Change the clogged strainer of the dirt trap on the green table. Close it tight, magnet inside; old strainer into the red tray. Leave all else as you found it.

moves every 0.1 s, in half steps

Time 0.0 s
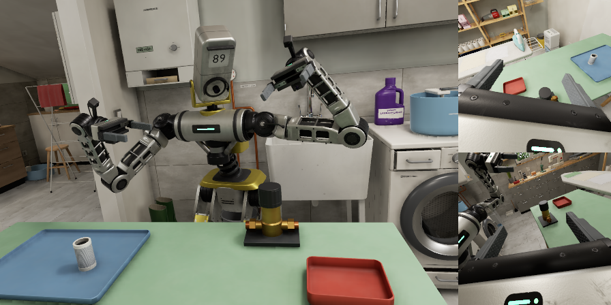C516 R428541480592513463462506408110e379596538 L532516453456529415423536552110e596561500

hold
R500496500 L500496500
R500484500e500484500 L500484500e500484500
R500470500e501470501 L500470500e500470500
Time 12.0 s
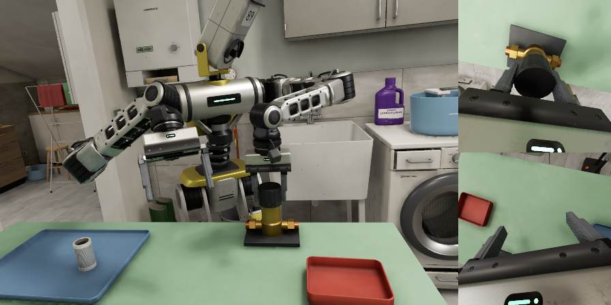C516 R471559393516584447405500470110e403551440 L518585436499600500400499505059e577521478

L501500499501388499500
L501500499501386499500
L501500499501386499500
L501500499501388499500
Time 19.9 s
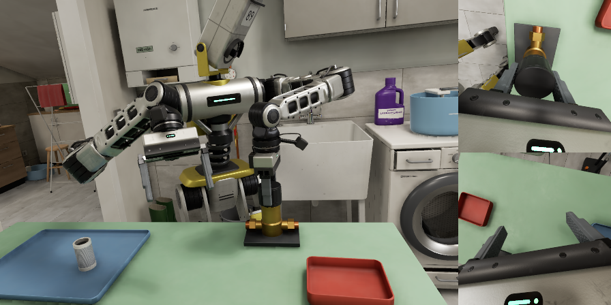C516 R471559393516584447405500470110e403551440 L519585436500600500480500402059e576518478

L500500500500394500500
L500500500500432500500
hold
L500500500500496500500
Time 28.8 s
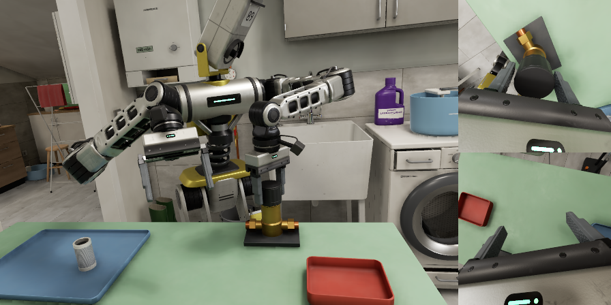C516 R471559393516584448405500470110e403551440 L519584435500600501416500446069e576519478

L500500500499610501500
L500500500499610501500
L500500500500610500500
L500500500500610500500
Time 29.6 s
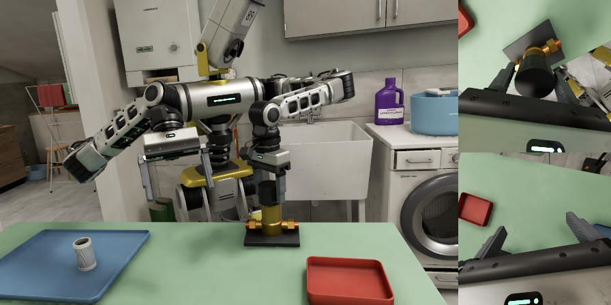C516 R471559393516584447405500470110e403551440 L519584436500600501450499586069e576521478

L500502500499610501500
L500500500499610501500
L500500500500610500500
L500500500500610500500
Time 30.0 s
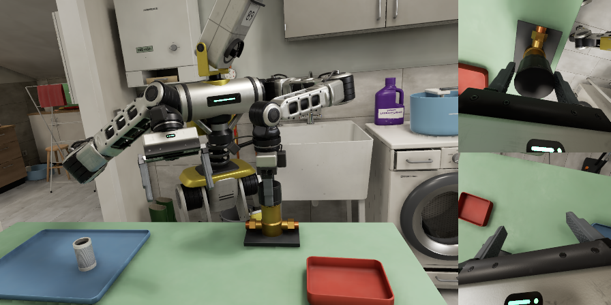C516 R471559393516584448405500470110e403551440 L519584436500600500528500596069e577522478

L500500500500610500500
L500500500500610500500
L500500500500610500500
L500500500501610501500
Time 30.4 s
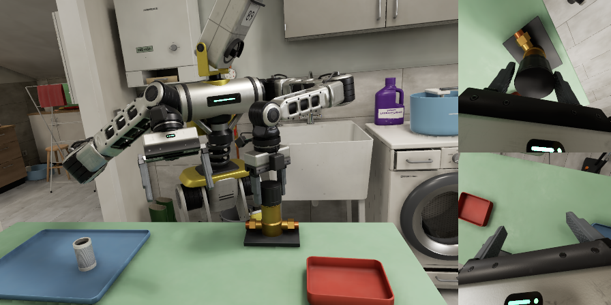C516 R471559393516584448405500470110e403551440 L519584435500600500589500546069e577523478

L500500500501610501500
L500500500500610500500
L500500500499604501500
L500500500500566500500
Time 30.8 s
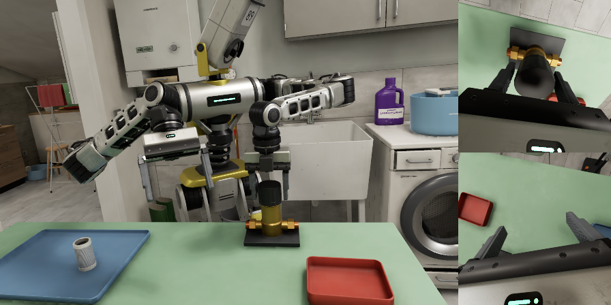C516 R471559393516584447405500470110e403551440 L519584436500600500596501473069e577524478

L500500500500524500500
hold
L500500500500500500479
hold
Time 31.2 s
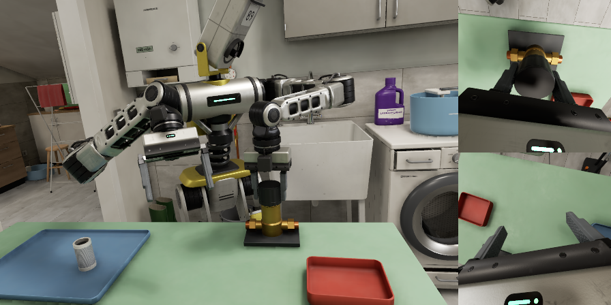C516 R471559393516584447405500470110e403551440 L519584436500600500595500469059e577524478

hold
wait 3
L500500500500454500500e501490501
L500500500500410500500
L500500500500392500500
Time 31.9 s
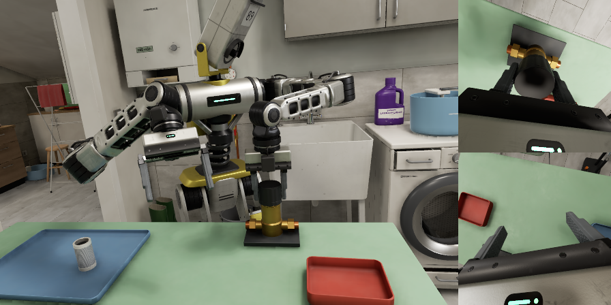C516 R471559393516584447405500470110e403551440 L519584436500600500600500500059e577523478

L500500500501390499500
L500500500501390499500
L500500500501390499500
L500500500501390499500
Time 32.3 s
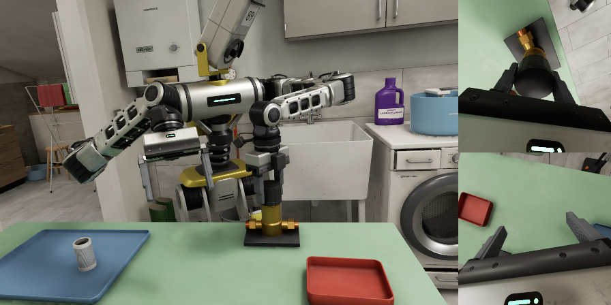C516 R471559393516584447405500470110e403551440 L518584436499600500570500572059e577523478

L500500500501390499500
L500500500501390499500
L500500500501388499500
L500500500501388499500
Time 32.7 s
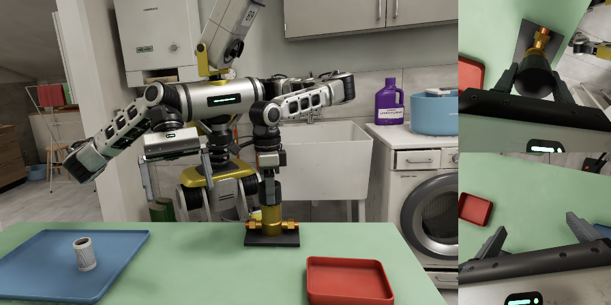C516 R471559393516584447405500470110e403551440 L518584435500600499496501600059e577522478

L500500500503390500500
L500500500503390500500e494490497
L500500500503390500500
L500500500503390500500
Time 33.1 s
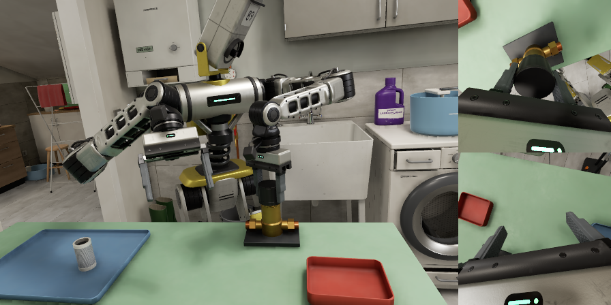C516 R471559393516583447405500470110e403551440 L519584435500600499425501566059e576520478

L500500500503390500500
L500500500503390500500
L500500500503388500500
L500500500501388501500
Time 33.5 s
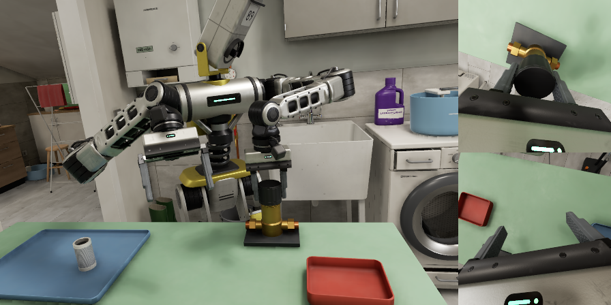C516 R471559393516584447405500470110e403551440 L519584435500600499400500491059e576520478

L500500500501390501500
L500500500501390501500
L500500500501390501500
L500500500501390501500
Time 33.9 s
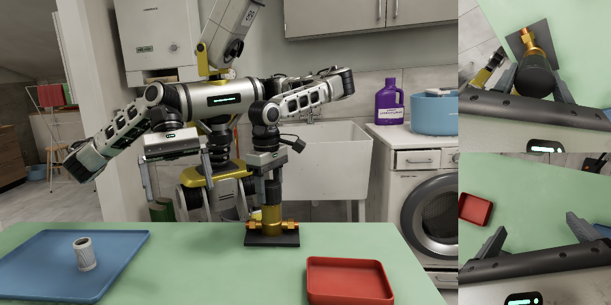C516 R471559393516584447405500470110e403551440 L519584436501600500437500422059e576519478

L500500500501390501500e497486500
L500500500501390501500
L500498500500396500500
L500496500500434500500
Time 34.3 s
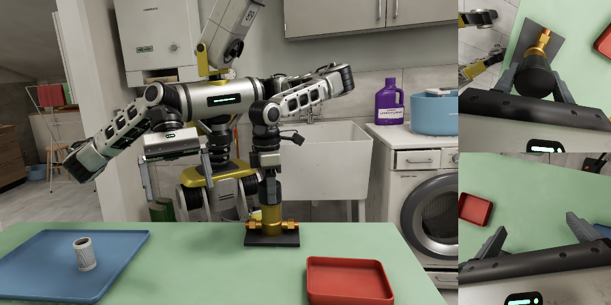C516 R471559393516584448405500470110e403551440 L519584435500600500511500401059e575516478

L500492500500476500500
hold
hold
hold
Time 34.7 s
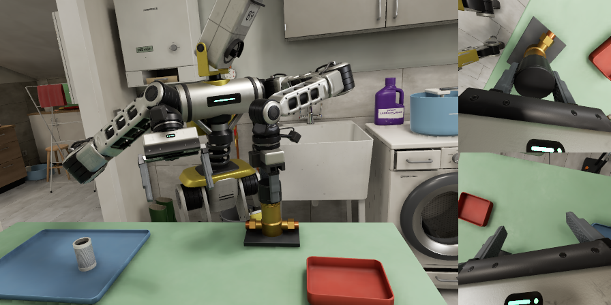C516 R471559393516584447405500470110e403551440 L519583436500600500522500402059e576516478

L500486500
L500470500
L500452500
R503502503500498500495 L504444501
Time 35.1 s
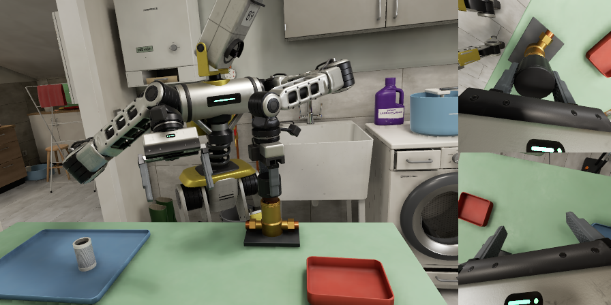C516 R471559393516584447405500470110e403551440 L519577436500600500522500402059e576513479

R517504514500494500500 L527446499
R536506529500488500491 L554460501
R559510546499482499500 L581476500
R571512559499476499490 L595488500
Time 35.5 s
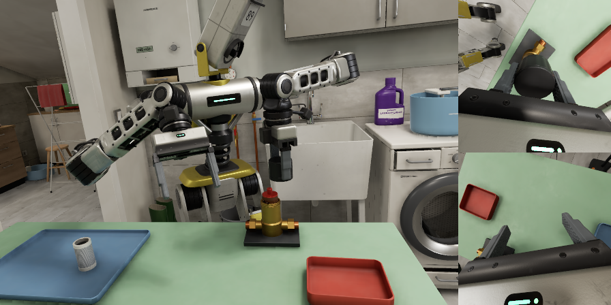C516 R478560398521583449407500462096e406552439 L529568435500600500522500402059e582509484

R577514565499474499500e528500486 L603496500
R577514565499472499491e533496485 L605500498
R577514565499472499500 L605500498
R578514563499474499493 L599500498
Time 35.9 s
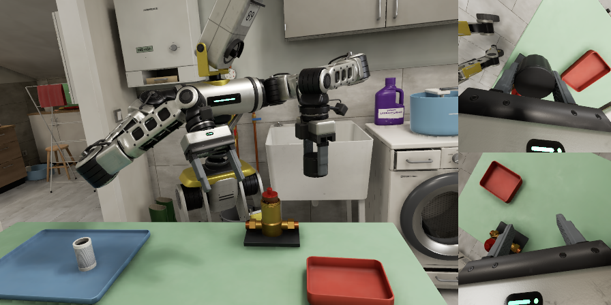C516 R494563412532582453417500445077e414554436 L551568435500600500522500402059e594511493

R577514565499474499500 L582500498
R577514565499474499500 L559500501
R577514565499472499500 L531500500
R574514562499474499500
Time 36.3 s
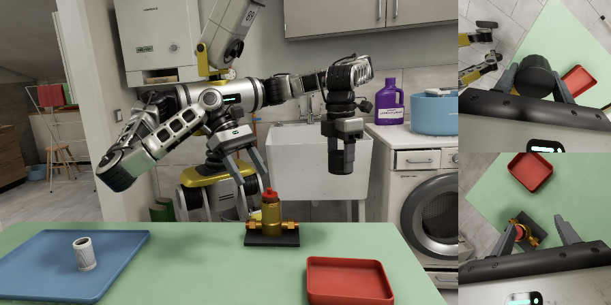C516 R510566426541581459429500430070e427557434 L564568436500600500522500402059e598512499

R559512552500478497500
R542508537500484497500
R522504520
hold
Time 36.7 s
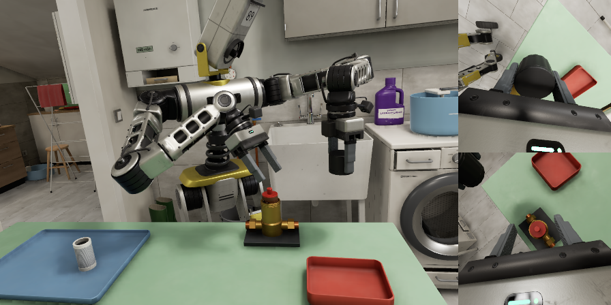C516 R520568435546581463438500422070e434558434 L564568436500600500522500402059e598512499

hold
hold
R500500500
R500502500500500500497
R500514500
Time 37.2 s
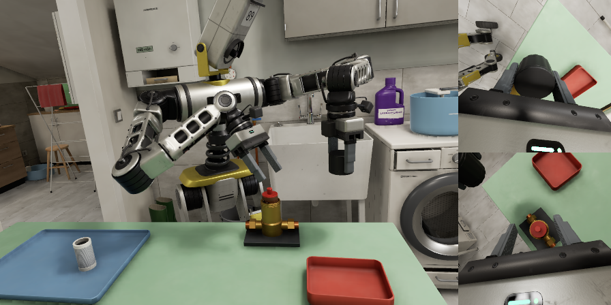C516 R520568435546581464438501422067e435558434 L564568435500600500522500402059e598512499

R500530500
R499548499
R499558499
R500552500
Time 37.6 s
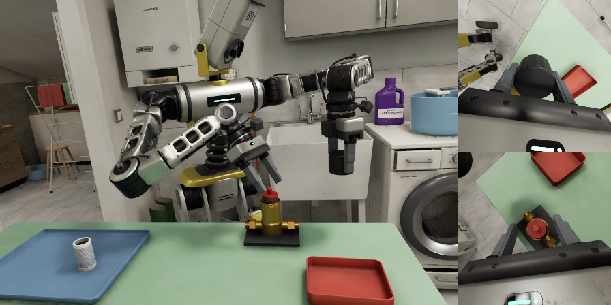C516 R520577434546581464438500422067e431563437 L564568435500600500522500402059e598512499

R500540500
R500522500
hold
hold
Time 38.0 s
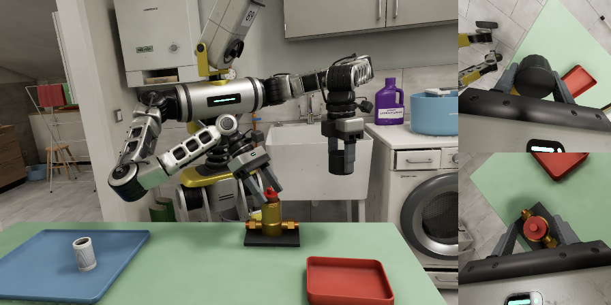C516 R520583434546581463438500422067e429565438 L564568435500600500522500402059e598512499

hold
R500500500500500500460
hold
hold
hold
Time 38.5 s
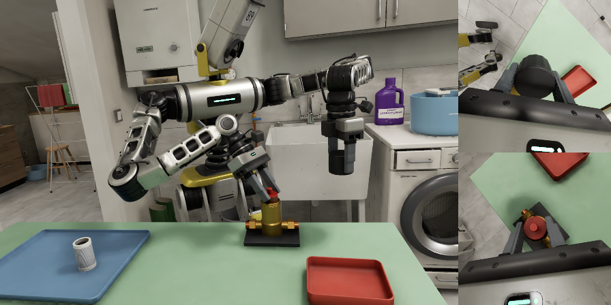C516 R520583434546581463438500422039e429565438 L564568435500600500522500402059e598512499

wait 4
R500486500
R500472500
R500454500
R500444500
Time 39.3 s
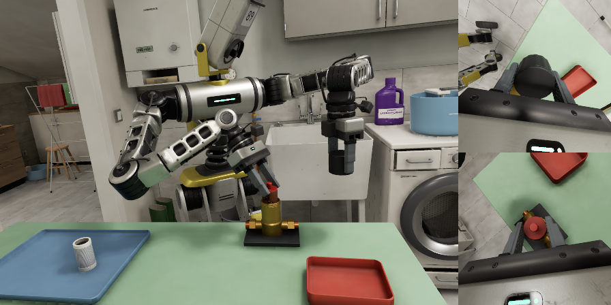C516 R520578434546581464438500422039e431563437 L564568435500600500522500402059e598512499

R500438500
R503440497
R514454475500502500500
R527468448500504500500
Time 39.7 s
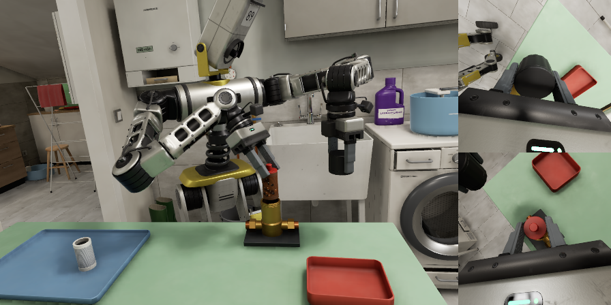C516 R521566432546581463437500422039e436557434 L564568436500600500522500402059e598512499

R539484425500506500500
R546492413499506499500
R551500409499506499500
R549506407499508499500
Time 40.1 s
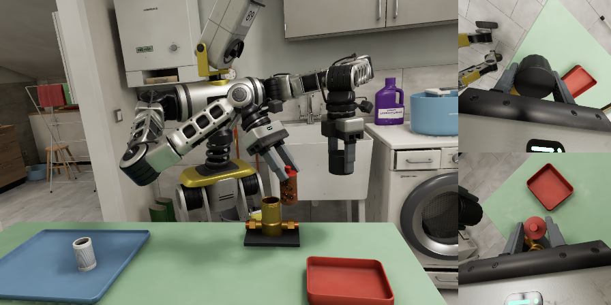C516 R531564415544581462434501425039e442552432 L564568435500600500522500402059e598512499

R549514407499508499500
R548518409499508499500
R548526411497508500500
R548536414497506500500
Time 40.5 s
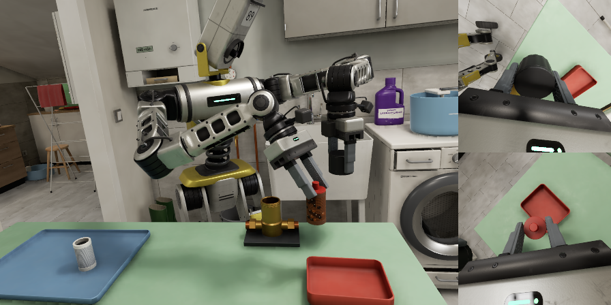C516 R541568396542581459430501429039e452549432 L564568435500600500522500402059e598512499

R545548420499506499500
R536556428499506499500
R525558451
R513548473
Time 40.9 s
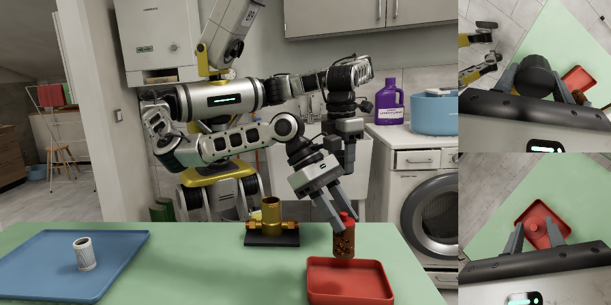C516 R549579381541581458427501431039e463547435 L564568435500600500522500402059e598512499

R506530492
hold
R499502501500502500500
hold
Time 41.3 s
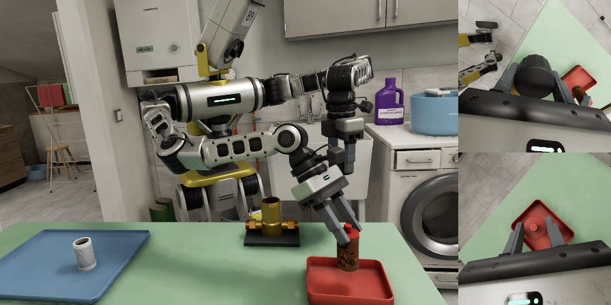C516 R550583380541581457427500432039e464548436 L564568435500600500522500402059e598512499

hold
R497514500
R494530500
R494544500
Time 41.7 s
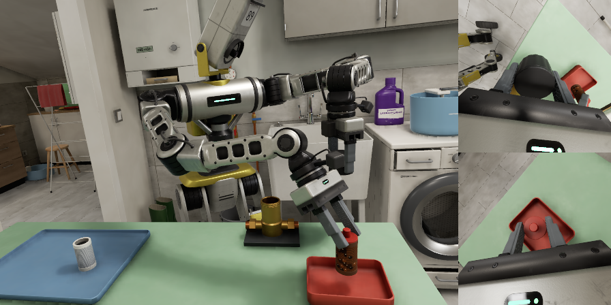C516 R549586380540581457427500432039e463550436 L564568435500600500522500402059e598512499

R496548499
R499540501
R500524500
R500510500
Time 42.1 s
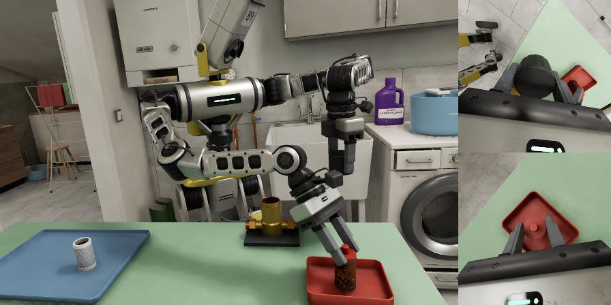C516 R549594380540581457427500432039e463553437 L564568435500600500522500402059e598512499

R500502500
hold
hold
R500500500500500500525
hold
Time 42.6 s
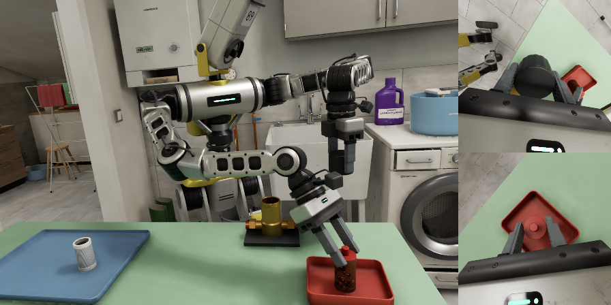C516 R549594380540581457427500432057e463553438 L564568435500600500522500402059e598512499

hold
hold
R500494500
R500482500
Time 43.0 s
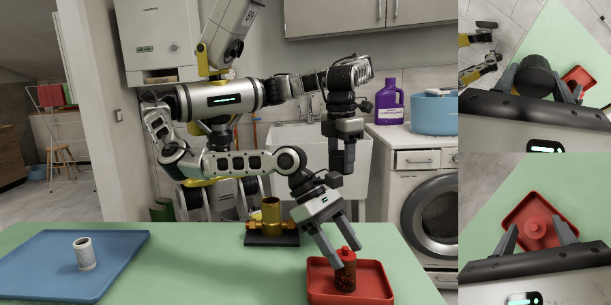C516 R549594380540581457427500432064e463553437 L564568435500600500522500402059e598512499

R500468500
R500454500
R486450503
R462452509501504501500
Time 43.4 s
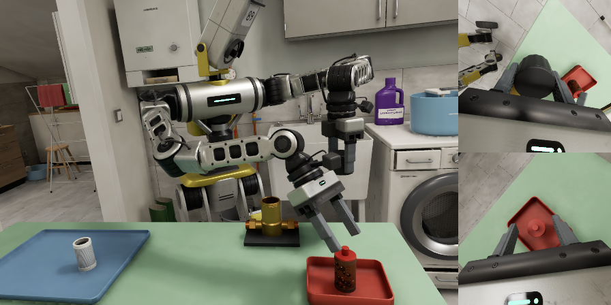C516 R547584381540581457426500432064e461550436 L564568436500600500522500402059e598512499

R432464516501510501500e437514487
R408478520501514501500
R394492523503516500500
R391500526503516500500
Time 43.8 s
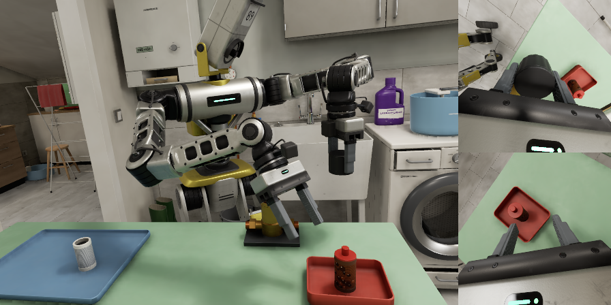C516 R527579385536581454420501440064e445554433 L564568435500600500522500402059e598512499

R391502526501516501503
R391502526501516501500
R391502526503514503500
R391504526504514501500
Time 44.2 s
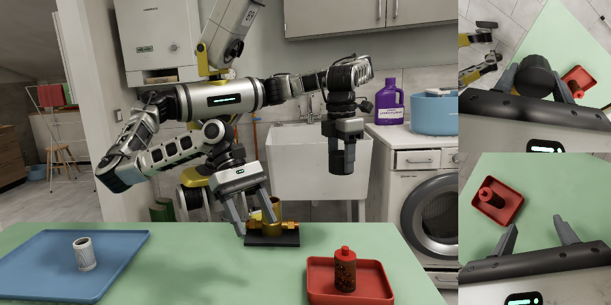C516 R504580390530582451414500449067e424557435 L564568435500600500522500402059e598512499

R391502526503516500500
R391502526501516501500
R391502526503516503500
R391504526504516501500
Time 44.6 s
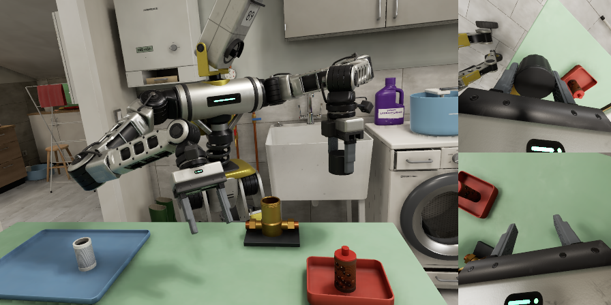C516 R481580395523583449409501459067e404556441 L564568435500600500522500402059e598512499

R391504526503516500503
R391502526501516501500
R389500516501516501500
R388502500504516501500
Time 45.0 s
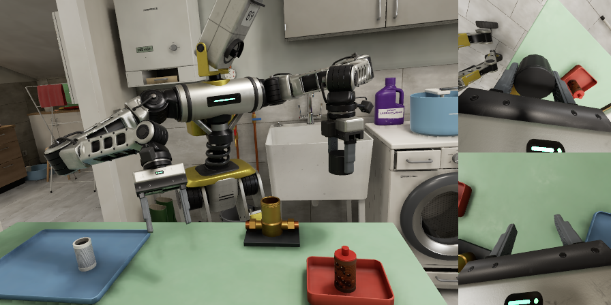C516 R458580399517583447404501471070e384548453 L564568436500600500522500402059e598512499

R390502490504516501500
R388500489501516501500
R388500494501514501500
R390500502501514501500
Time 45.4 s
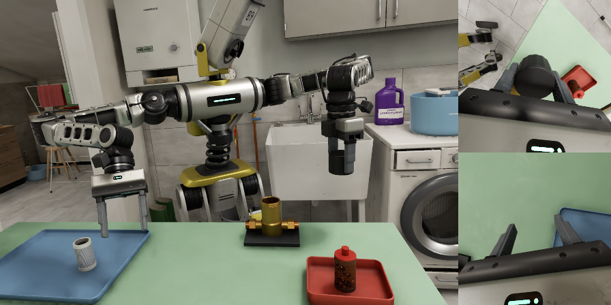C516 R434580397511584447402501481070e371531466 L564568436500600500522500402059e598512499

R392500513501514501500
R395500527501514501500
R402500546501514501500e495392578
R409500561501514501500e505406579
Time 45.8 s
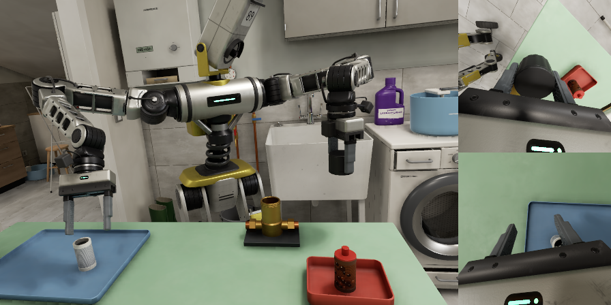C516 R412580404505584447400500491070e367507481 L564568436500600501522500402059e598512499

R423502561500512500500
R444506552501510499500
R468508534503506500500
R486504514
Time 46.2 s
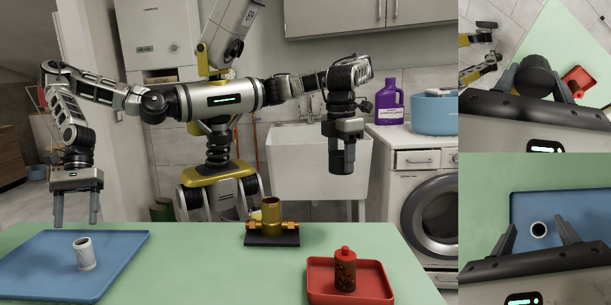C516 R402581414502585447400500497070e369495493 L564568436500600500522500402059e598512499

hold
hold
hold
R500514500
R500530503
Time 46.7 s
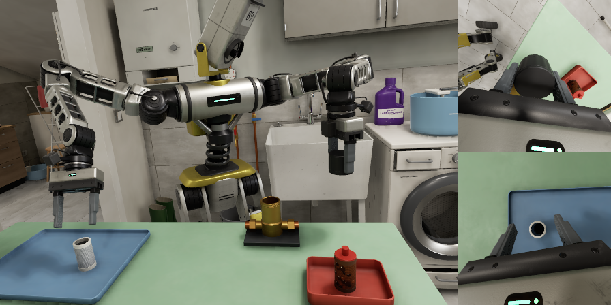C516 R402582414501585447400500497070e368495493 L564568436500600500522500402059e598512499

R500544503
R500552503
R500548503
R501536501
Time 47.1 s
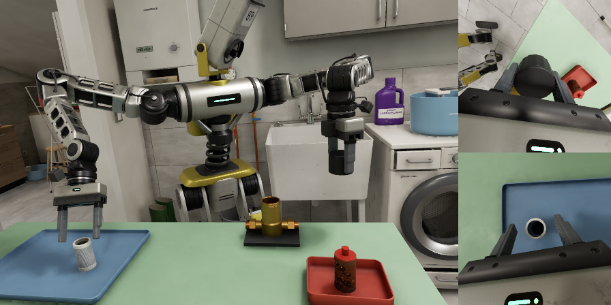C516 R402592414501585447400500497070e366502489 L564568435500600500522500402059e598512499

R500518500
hold
R500500500
hold
R500500500500500500460
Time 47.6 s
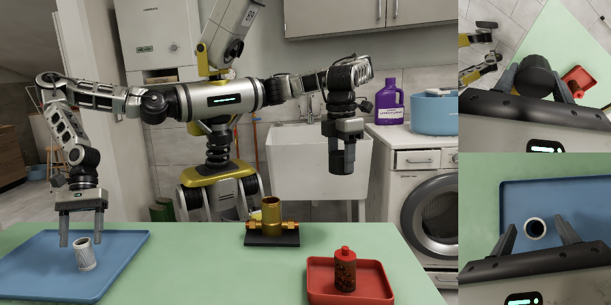C516 R402595414501585447400500497070e366504488 L564568436500600500522500402059e598512499

R500500500500500500460
R500500500500500500466
hold
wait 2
R500492500
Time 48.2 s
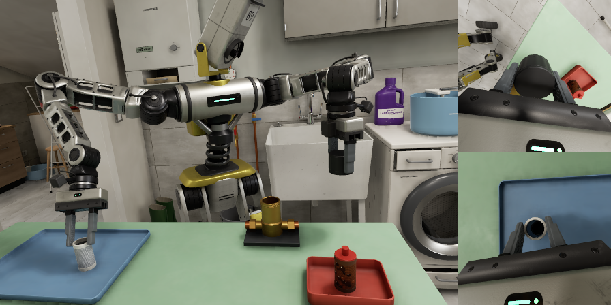C516 R402595414501585447400500498039e366504488 L564568435500600500522500402059e598512499

R500482500
R500470500
R501462501
R506446497500498500500
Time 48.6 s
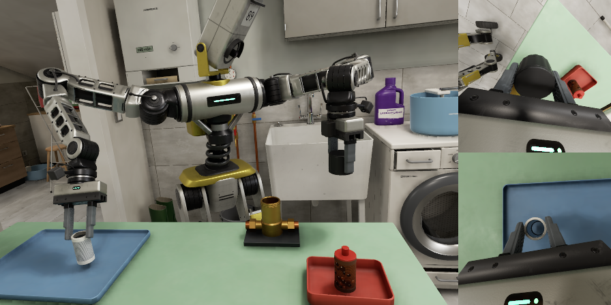C516 R402589414501585447400500498039e367500491 L564568435500600500522500402059e598512499

R514430492500496500500
R534420483500492500500
R553420474500486500500
R570430468500482500500e503502475
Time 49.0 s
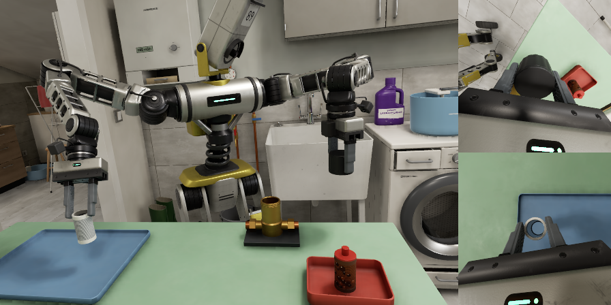C516 R409573411504585448400500492039e369494493 L564568436500600500522500402059e598512499

R585444467499482499500
R597462470499480499500
R598474474500480500500
R578486483500484500500
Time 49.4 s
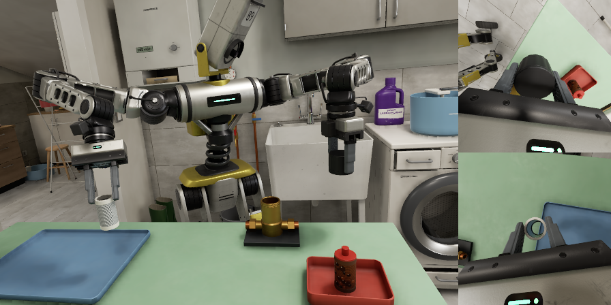C516 R428564405511585449403500477039e368504480 L564568436500600500522500402059e598512499

R557494489499490499500
R544498493499492499500
R540498495499494499500e516638448
R540498495500494500500e529646447
